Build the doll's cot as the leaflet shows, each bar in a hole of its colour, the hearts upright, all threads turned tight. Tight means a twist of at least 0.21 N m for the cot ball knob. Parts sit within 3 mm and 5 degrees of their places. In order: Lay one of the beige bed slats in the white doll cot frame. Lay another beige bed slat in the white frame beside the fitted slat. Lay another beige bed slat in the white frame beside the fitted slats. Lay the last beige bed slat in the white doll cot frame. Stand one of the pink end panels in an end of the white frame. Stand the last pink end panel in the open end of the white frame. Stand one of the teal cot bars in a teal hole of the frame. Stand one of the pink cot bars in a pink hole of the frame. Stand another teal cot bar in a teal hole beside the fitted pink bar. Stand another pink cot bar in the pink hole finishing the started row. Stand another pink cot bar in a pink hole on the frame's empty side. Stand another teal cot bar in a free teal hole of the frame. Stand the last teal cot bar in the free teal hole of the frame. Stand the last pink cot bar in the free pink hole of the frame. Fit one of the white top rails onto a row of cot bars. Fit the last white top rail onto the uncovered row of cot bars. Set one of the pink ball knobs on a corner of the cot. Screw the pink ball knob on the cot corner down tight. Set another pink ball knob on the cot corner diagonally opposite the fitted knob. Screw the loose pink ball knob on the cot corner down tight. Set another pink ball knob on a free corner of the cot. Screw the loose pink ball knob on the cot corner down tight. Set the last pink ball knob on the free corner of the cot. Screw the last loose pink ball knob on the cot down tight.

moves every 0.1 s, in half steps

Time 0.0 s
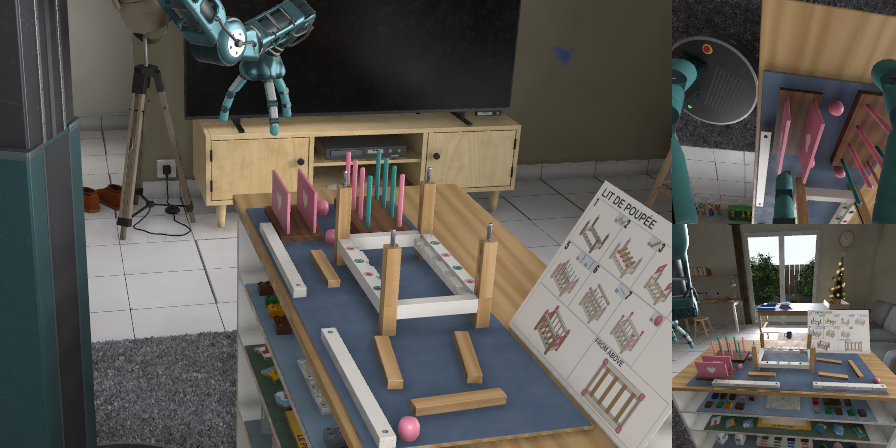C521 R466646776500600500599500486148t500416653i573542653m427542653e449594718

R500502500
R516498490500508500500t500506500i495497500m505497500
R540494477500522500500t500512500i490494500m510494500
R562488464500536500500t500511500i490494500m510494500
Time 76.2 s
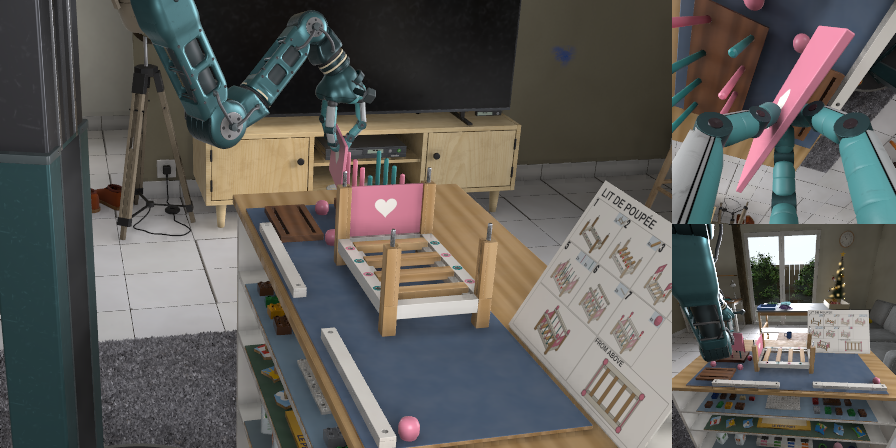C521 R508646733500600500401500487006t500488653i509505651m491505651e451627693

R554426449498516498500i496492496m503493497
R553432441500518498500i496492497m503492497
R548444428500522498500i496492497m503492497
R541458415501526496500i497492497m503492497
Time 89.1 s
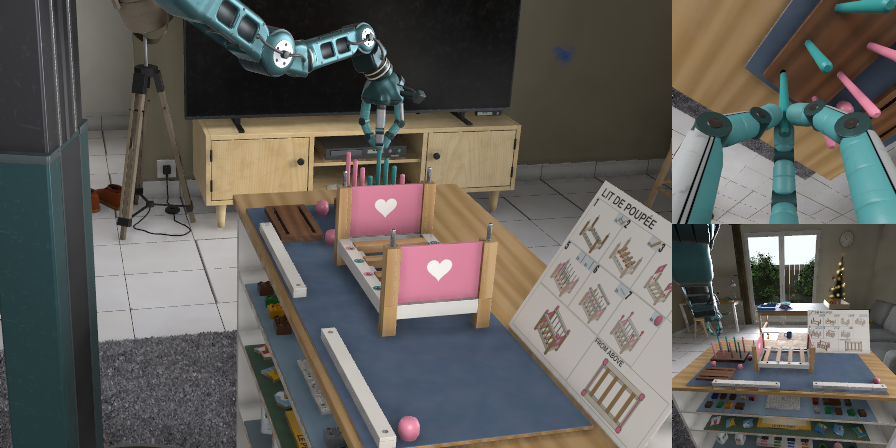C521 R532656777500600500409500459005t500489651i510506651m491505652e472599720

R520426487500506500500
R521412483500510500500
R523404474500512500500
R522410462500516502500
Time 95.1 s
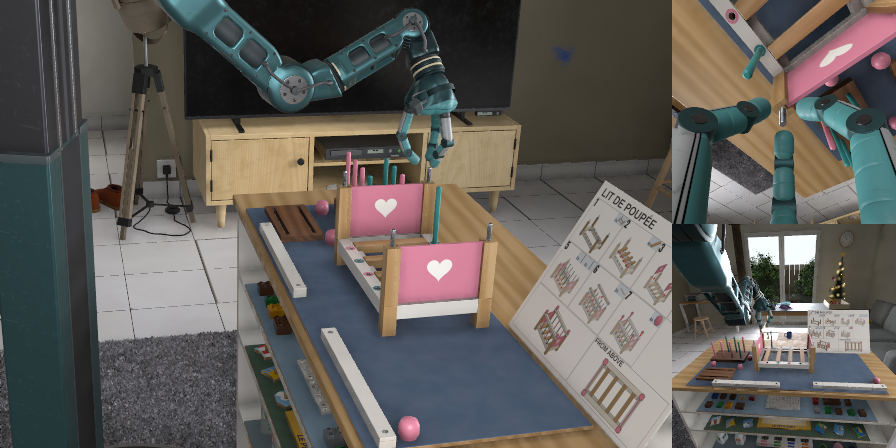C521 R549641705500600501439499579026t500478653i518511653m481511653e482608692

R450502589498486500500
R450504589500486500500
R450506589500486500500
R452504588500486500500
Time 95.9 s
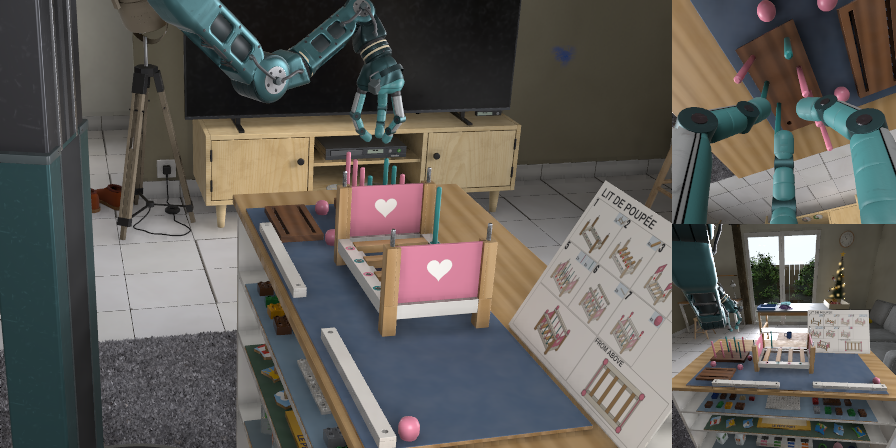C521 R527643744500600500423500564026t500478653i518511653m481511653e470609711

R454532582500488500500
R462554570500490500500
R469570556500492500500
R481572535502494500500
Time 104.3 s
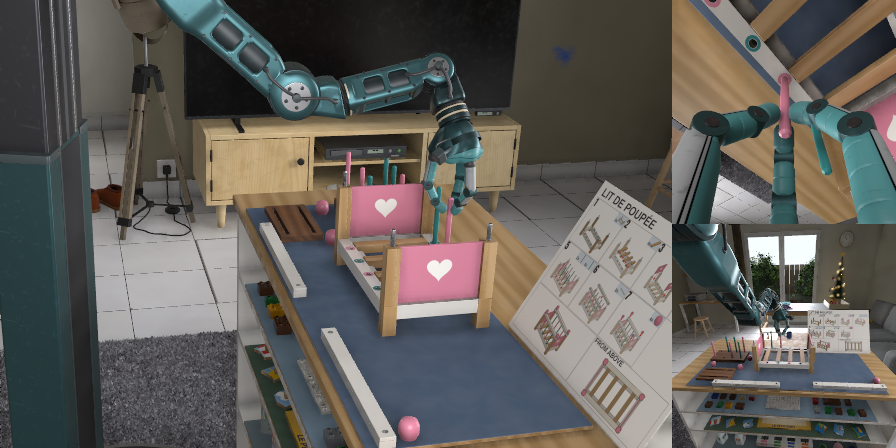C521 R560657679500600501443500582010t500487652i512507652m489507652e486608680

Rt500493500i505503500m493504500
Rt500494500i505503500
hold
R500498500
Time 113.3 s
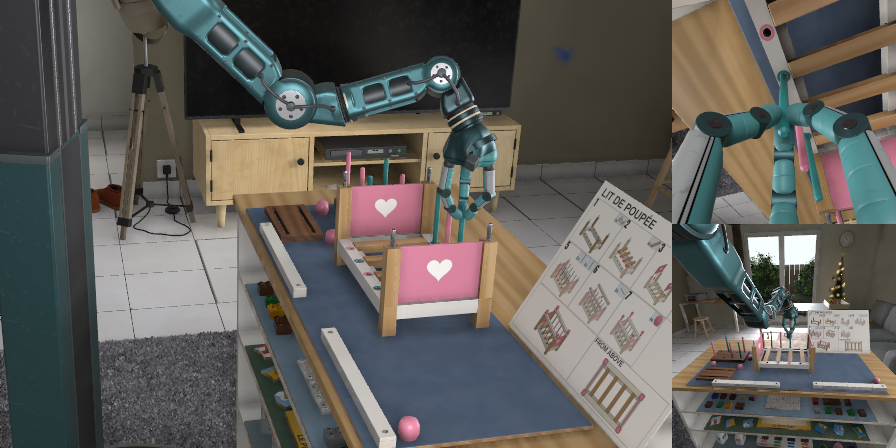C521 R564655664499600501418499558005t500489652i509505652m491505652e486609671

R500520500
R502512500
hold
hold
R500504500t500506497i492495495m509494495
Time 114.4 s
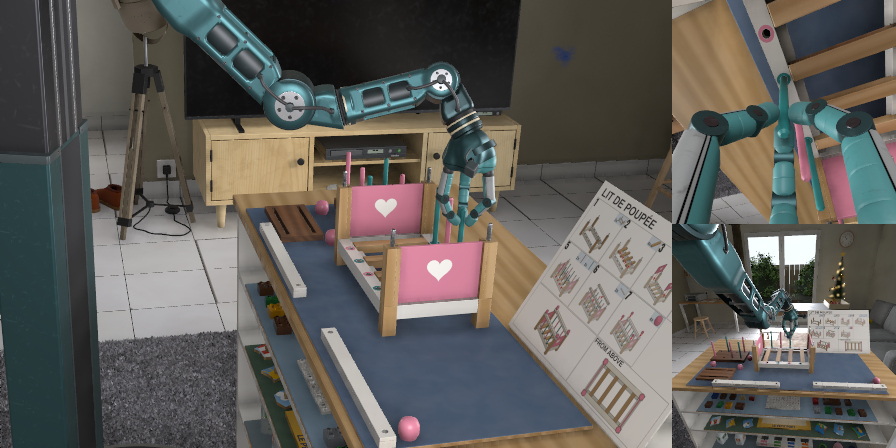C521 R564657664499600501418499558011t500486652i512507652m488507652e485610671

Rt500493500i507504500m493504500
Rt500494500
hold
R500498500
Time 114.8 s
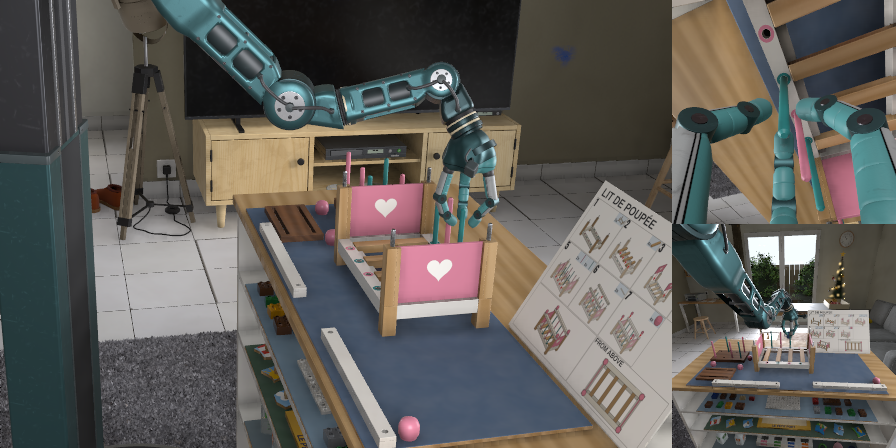C521 R564657664499600501418499558025t500479652i518510652m482510652e485610671

R500482500
R501462504
R504442518500498500500
R502434536500496500500
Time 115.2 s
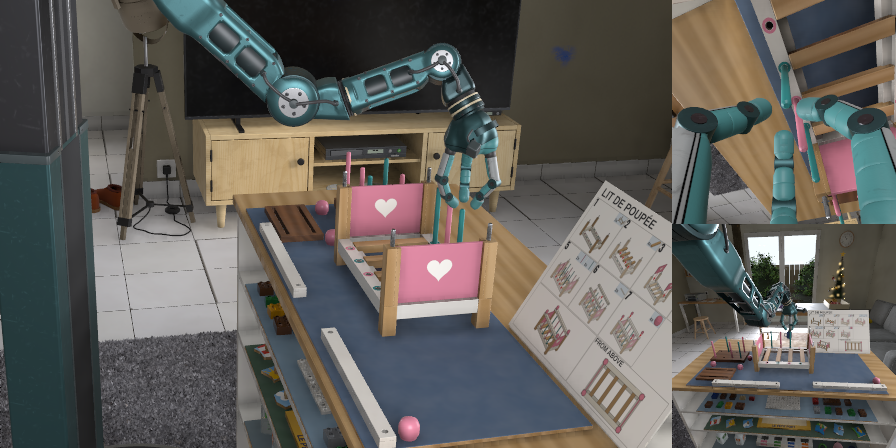C521 R565647667499600501418499557026t500479652i518511652m482511652e487608672

R491452561500488500500
R482474586500480500500
R472492596500476502500
R470498599500476500500
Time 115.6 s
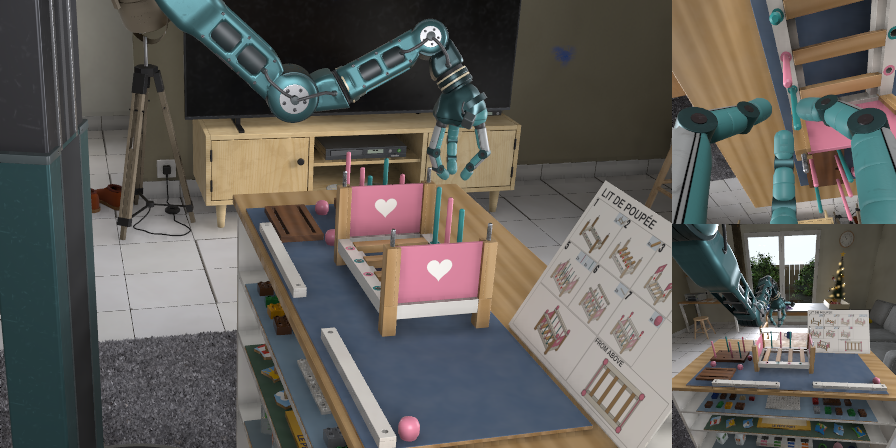C521 R560641685499600500410499544026t500479652i518511652m482511652e485609679

R468504597500474500500
R470504597500474500500
R472502596500474500500
R470502597500474500500
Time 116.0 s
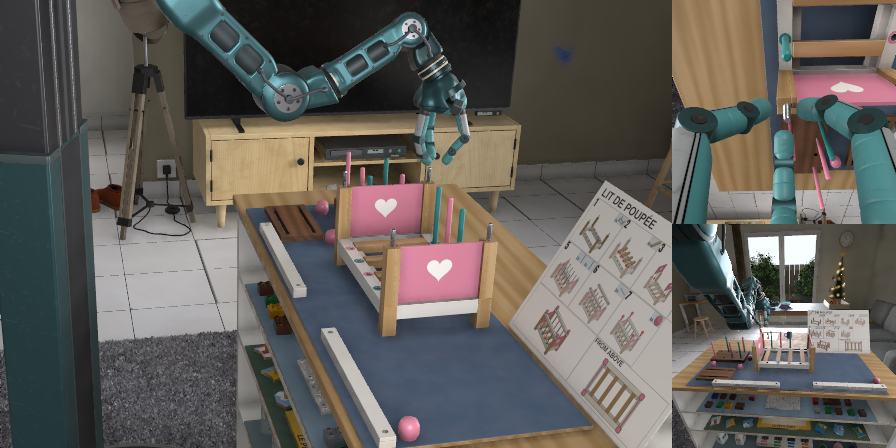C521 R554641706500600500403500526026t500479652i518511652m482511652e481611689

R470502597502474500500
R470504597502474500500
R469518593500474500500
R470536586500474500500
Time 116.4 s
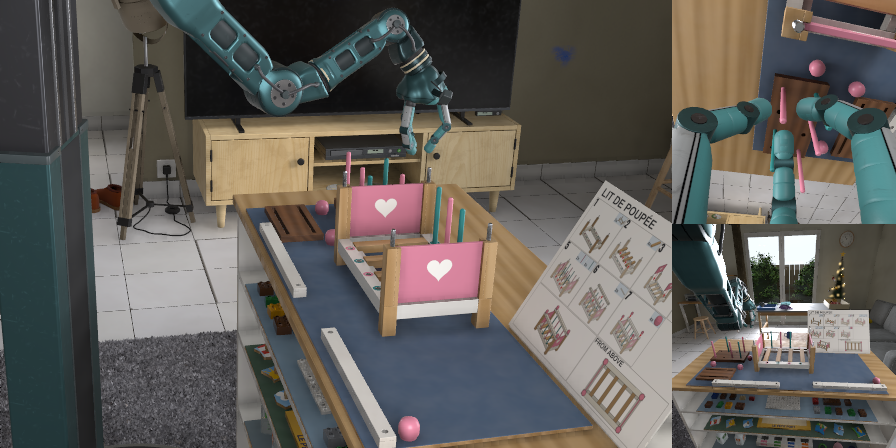C521 R547644727500600499400500506026t500479652i518511652m482511652e476611697

R472560570502474500500
R479576552502478500500
R486574530500486500500
R493564514
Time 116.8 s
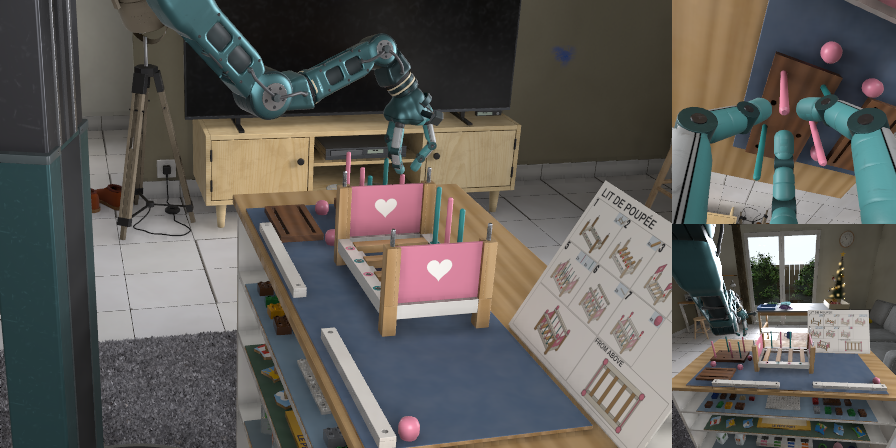C521 R542658737500600499400500492026t500479652i518511652m482511652e471614700

R498552502502498500500
R500542500
R500526500
R500512500
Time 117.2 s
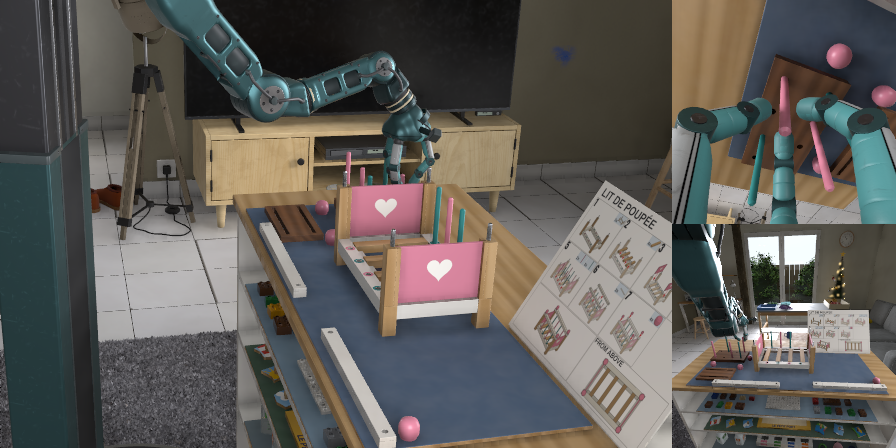C521 R542665737500600500400500492026t500479652i518511652m482511652e470615699

hold
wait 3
Rt500502500i498499500m502499500
Rt500507500i493496500m507496500
Rt500502500i499499500m502499499
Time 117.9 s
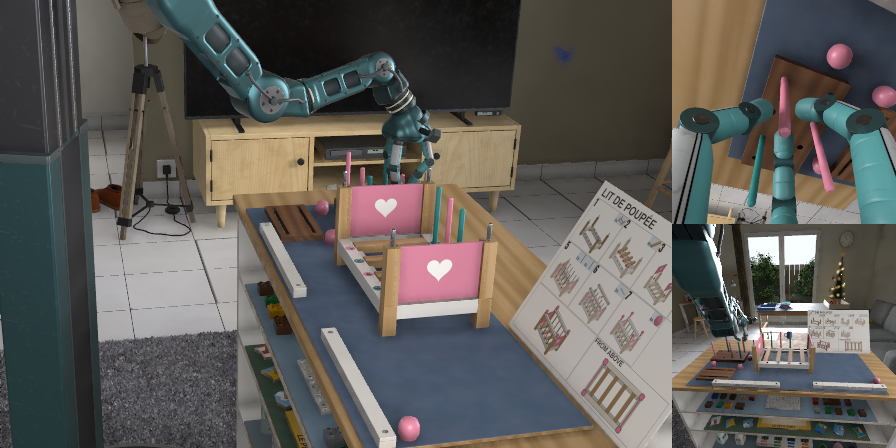C521 R542666737500600500400500492021t500482652i516510652m484509653e470615699

Rt500504498i494497497m506496497
Rt500503500i497498500m503498500
Rt500503501m502499501
Rt500502501m502499501
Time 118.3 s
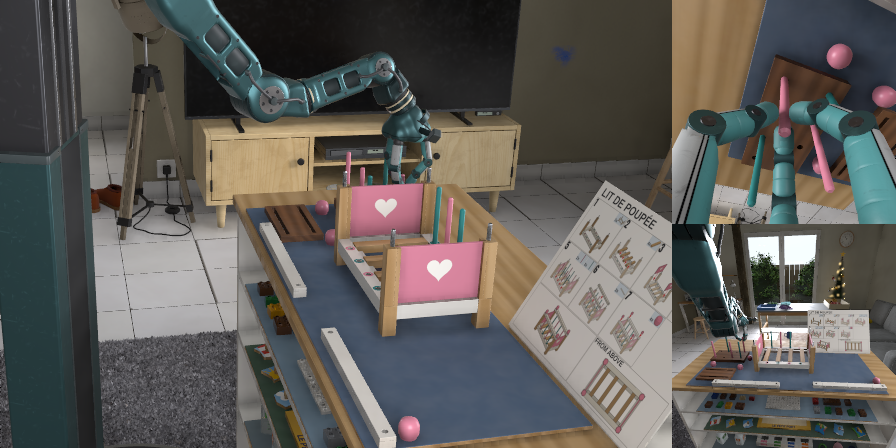C521 R542666737500600500400500492012t500486652i512507652m488507652e470615699

Rt500499500i500500501m500500501
Rt500504498i495497497m505497497
Rt500502500i498499500m501499500
Rt500501500i497499499m503499499
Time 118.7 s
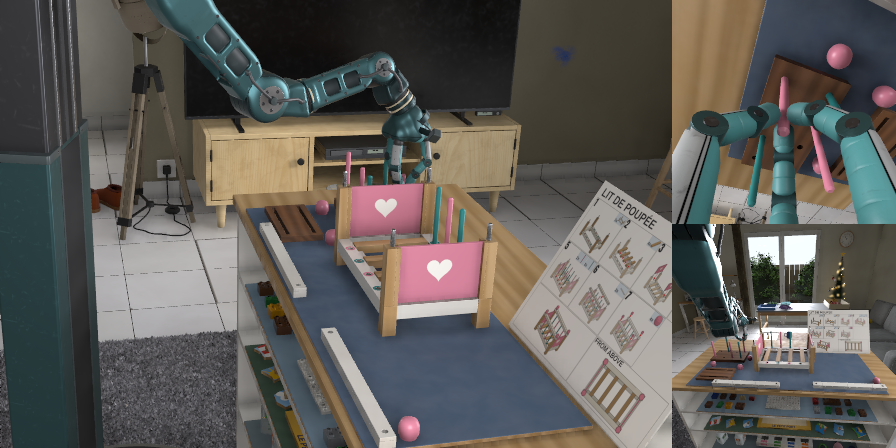C521 R542666737500600500400500492008t500488652i511506652m490506652e470615699

Rt500504498i493496497m507496497
Rt500508495i489494493m511493493
Ri489494493
R500500500i490494494
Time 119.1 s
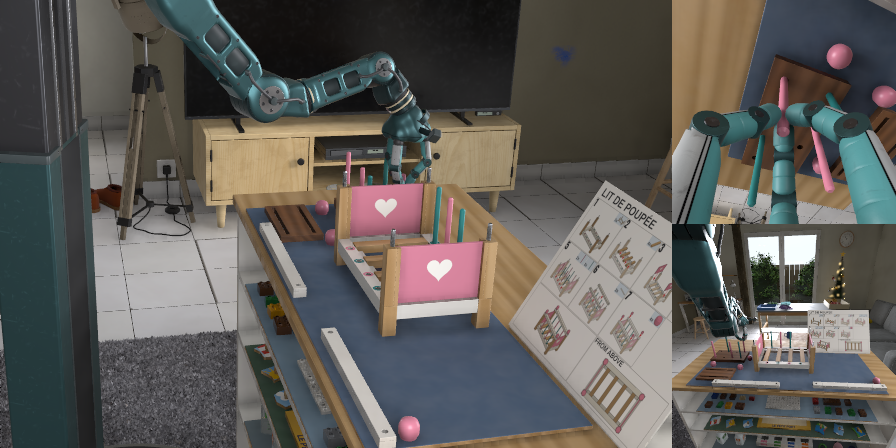C521 R542666737500600500400500492005t500488651i509505651m491505651e470615699

R500486500t500507497
R500474500
R500470500
R500474500
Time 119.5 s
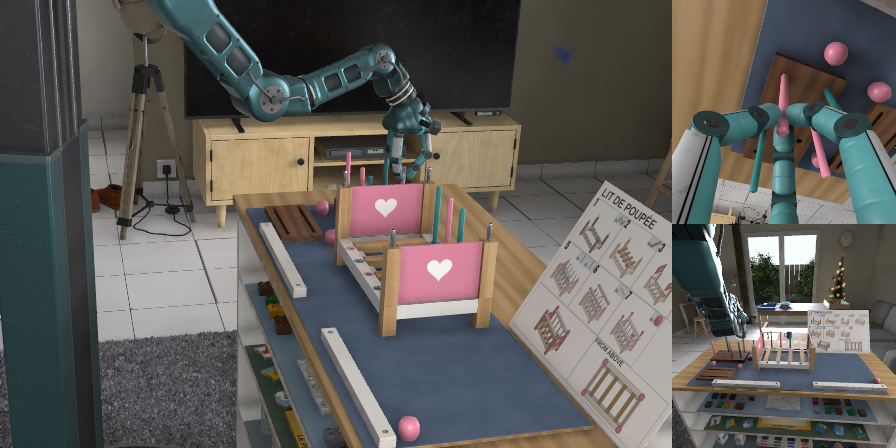C521 R542661737500600500400500492005t500488651i509505651m491505651e470615699

R500484500
R502494500
hold
hold
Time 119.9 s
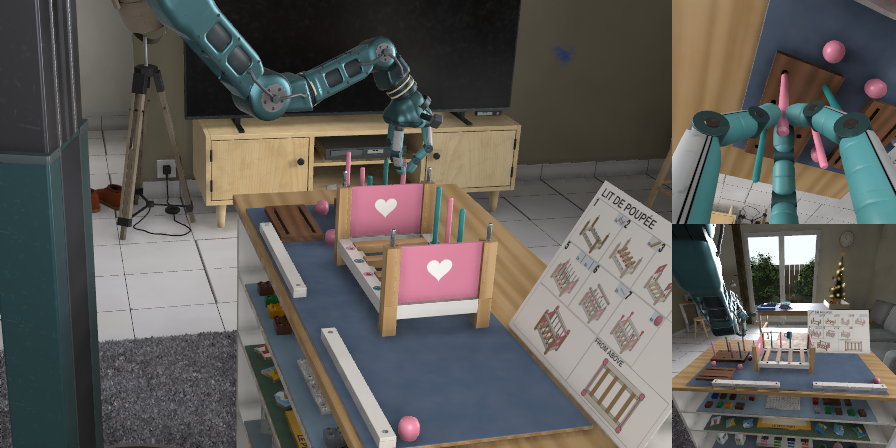C521 R542658737500600500400500492005t500488651i509505651m491505651e471614699

R500502500
hold
R500498498
R500478490
R502454479500502500500
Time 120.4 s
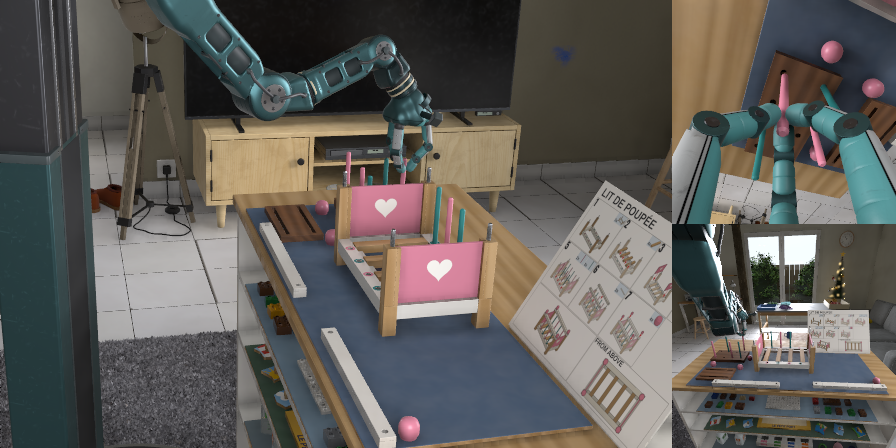C521 R542657737500600500400500492005t500488651i509505651m491505651e471614699

R501428469500504500500
R502412461500504500500
R502408454500506500500
R503414446498510500500
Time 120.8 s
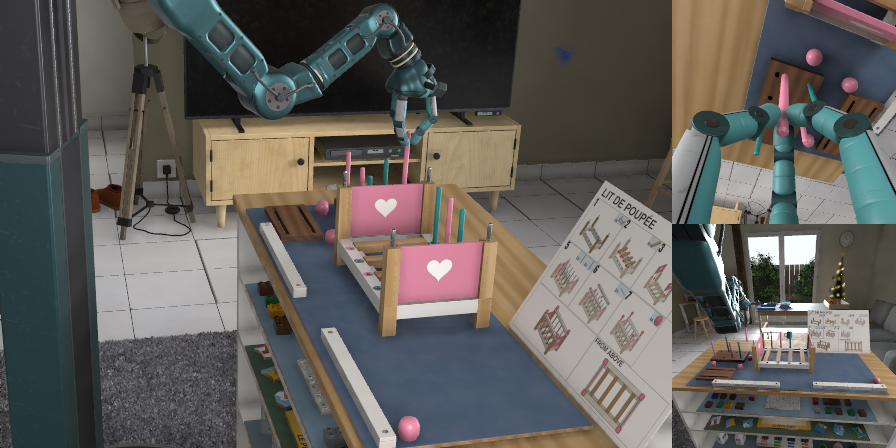C521 R543638728501600501400501496005t500488651i509505651m491505651e474613698

R502426432498514502500
R503438420498520502500
R505454409498526500500
R505470401498528500500
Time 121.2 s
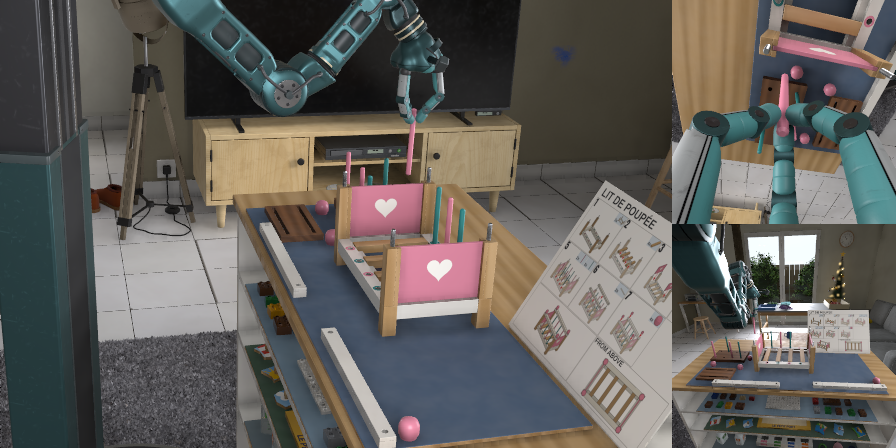C521 R543625714500600500400500507005t500488651i509505651m491505651e480610693

R504484397500530500500
R504492395500532498500
R506498396498534498500t500508496i491494495m509494495
R510502395498532500500
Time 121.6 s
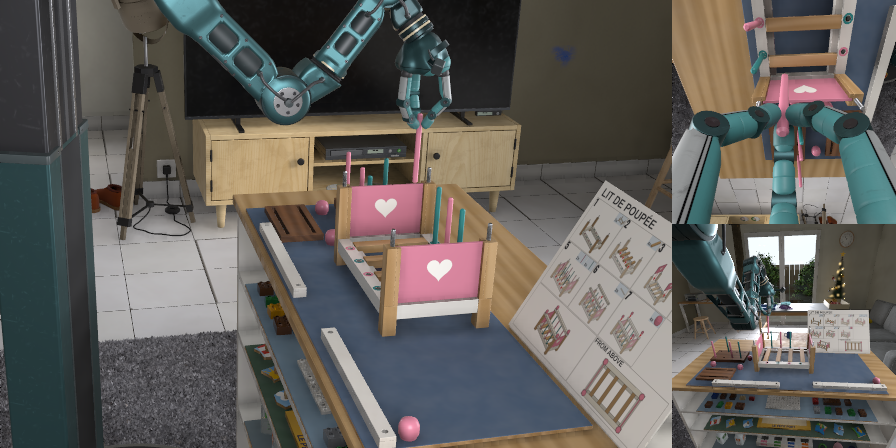C521 R544621689502600500406502534005t500488651i509505651m491505651e482611683

R519514400498528500500
R528526404498526500500i491493494m509494494
R539542414498520498500
R547554424500516498500
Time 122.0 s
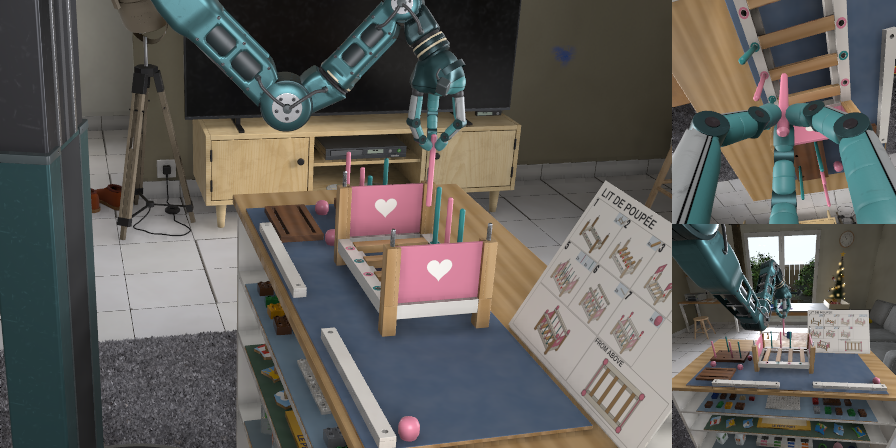C521 R550626668501600499414502551005t500488651i509505651m491505651e483611673

R553566435500510498500
R557570444500506498500
R557572451500506498500
R554570456
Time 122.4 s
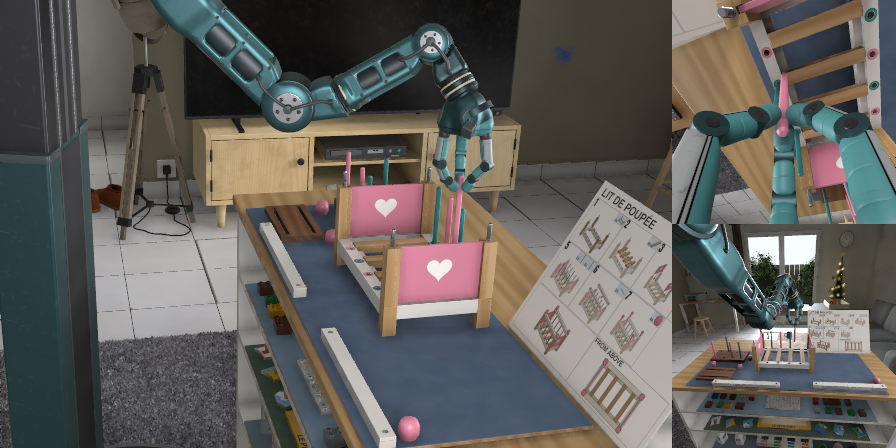C521 R560638656501600499417501556005t500488651i509505651m491505651e486609667

R539558471500502498500i491493494m509494495
R521544485i491493494m509494495
R509526496i491493494m509494495
R502512500498500498500i491493494m509494494
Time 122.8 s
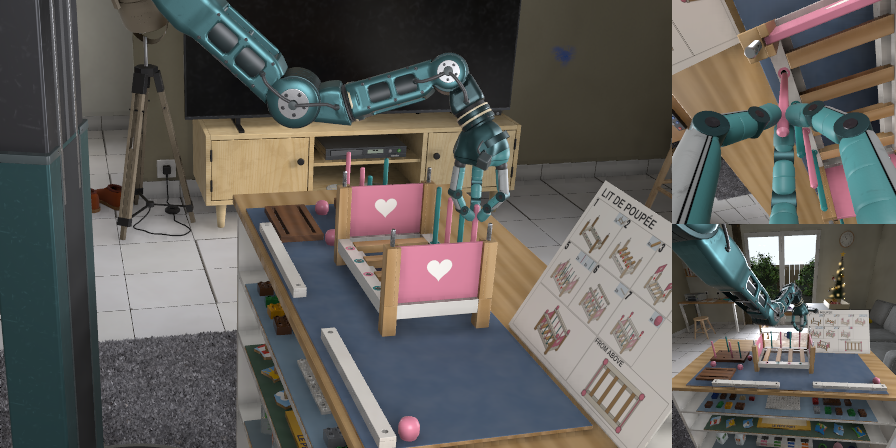C521 R567650650501600499418501558005t500488651i509505651m491505651e488607665

Ri491493494m509493494
Ri491493494m509493494
Ri491493494m509494495
Ri491493494m508494495
R500504500i491493494m508494495
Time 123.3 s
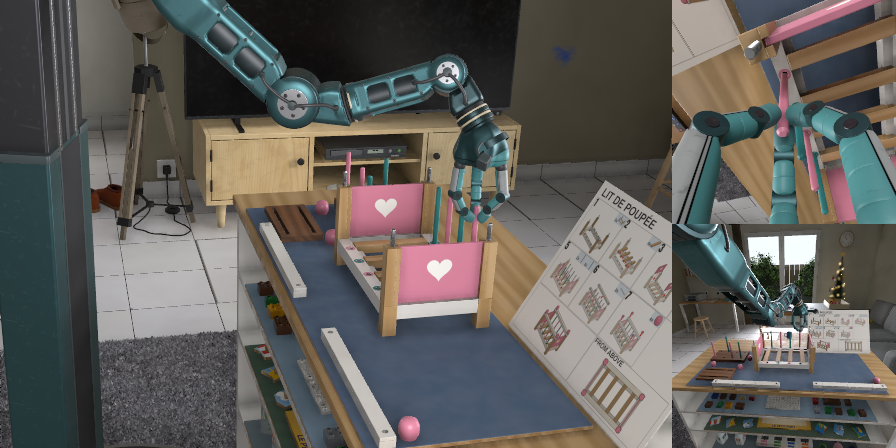C521 R567650650501600498418502558005t500488651i509505651m491505651e488607665

R500506502i491493494m509493494
R500510502i491493494m509493494
R500510500i491493494m509493494
R500510500i491493495m508493495
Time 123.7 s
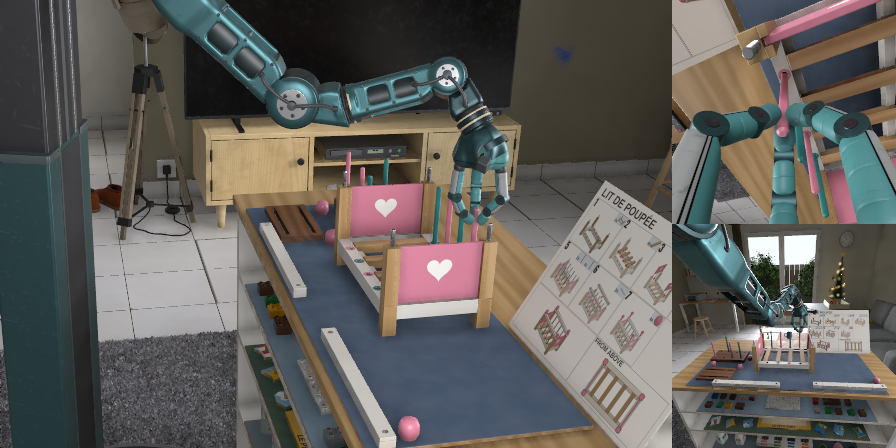C521 R567651650501600498418502558005t500488651i509505651m491505651e487607665

R500512500i491493495m508493495
R500516500i491493495m508493495
R502522500i491493494m509493495
R500524500i491493494m509493495
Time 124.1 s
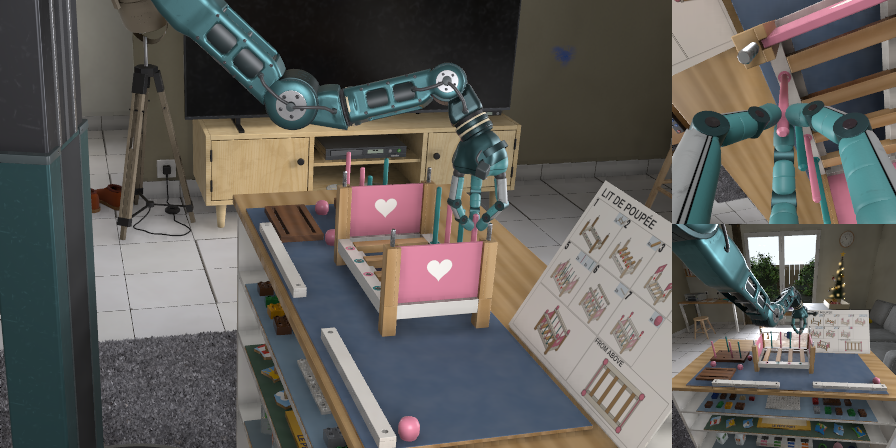C521 R567655650501600498418502558005t500488651i509505652m491505651e487608665

R500520500i491493494m509493494
R500512500i491493494m509493494
R500506500i491493494m509493494
R500504500i491493494m508493494
Ri491493494m508493494
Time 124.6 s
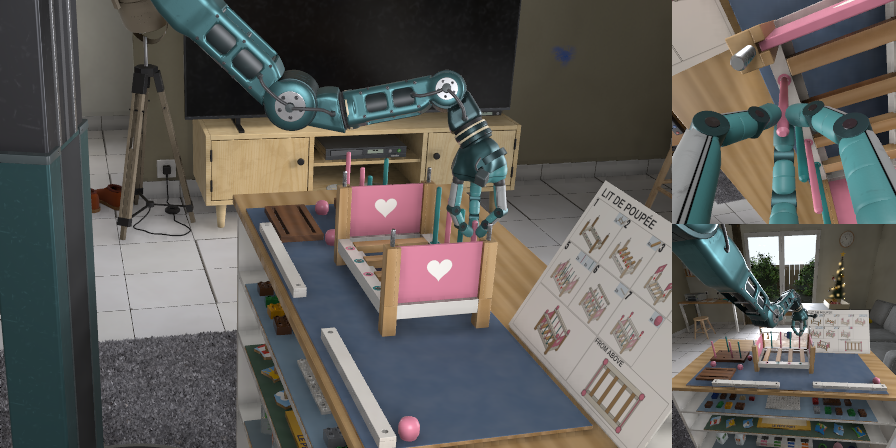C521 R567657650501600498418502558005t500488651i509505651m491505651e487608665

Ri491493494m508493495
Rt500506497i494495496m506495496
Rt500502499i498498499m502498499
Rt500499500i501500500m499500500
Rt500499500
Rt500498500i501501500m499501500
Rt500498500i502501500m498501500
Rt500494500i506504500m494504500
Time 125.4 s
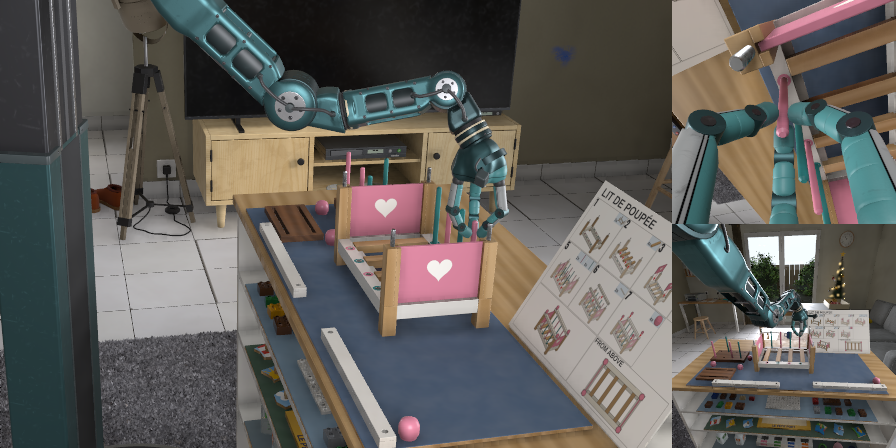C521 R567657650501600498418502558010t500486651i511506652m489506651e487608665

Rt500494500i507504500m493504500
Rt500495501m494503501
Ri503502501
R502498500
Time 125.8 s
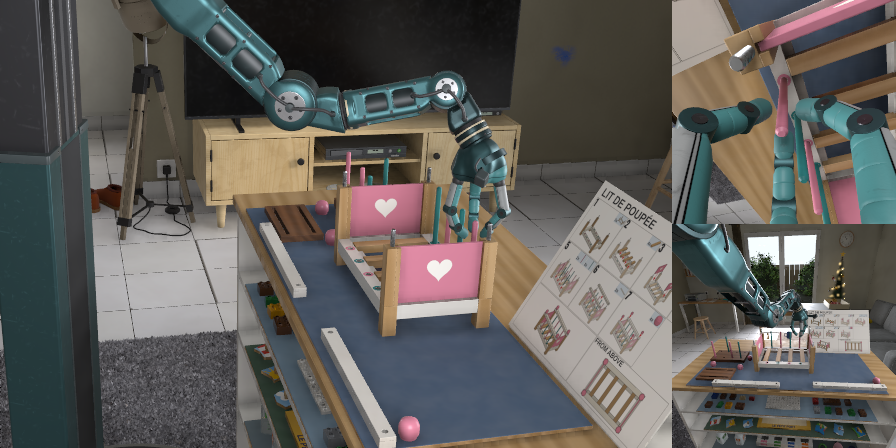C521 R567657650501600498418502558025t500479652i518510652m482510652e487608665

R502480500
R500460500
R492438502500496500500
R482426510500490500500
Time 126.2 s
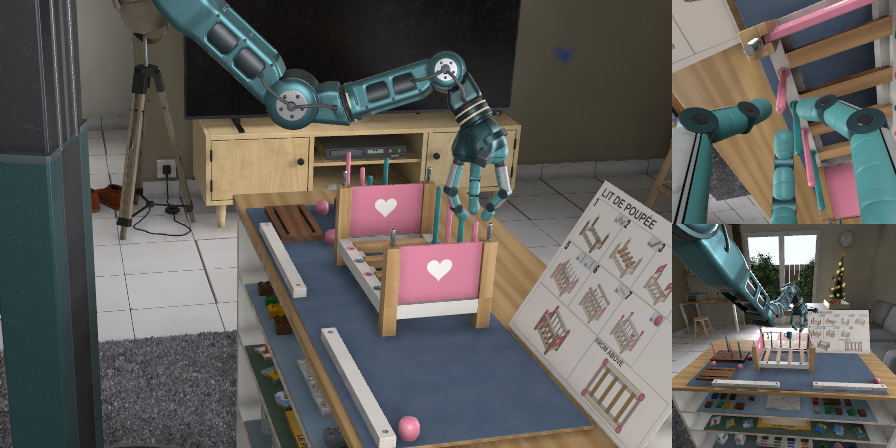C521 R566646650502600498417503556025t500479652i518511653m482510652e487608665

R472448543500486500500
R466480579500484502500
R464498598501484504500
R465502602500484502500
